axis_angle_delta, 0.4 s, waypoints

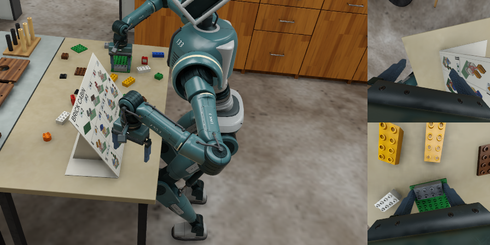R 410 -283 786, 1 0 -100, 100 7 1, 70. L 249 419 899, -1 0 -100, 92 -40 -1, 110. Base. Camera 117 1310 1802, -3 -76 -64, -99 -4 10

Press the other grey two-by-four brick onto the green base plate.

right position: 0.6 -1.2 2.8; rotation: 0.05 0.00 1.00 0.5
left position: 0.0 0.0 0.0
base: 0.0 0.0 0.0
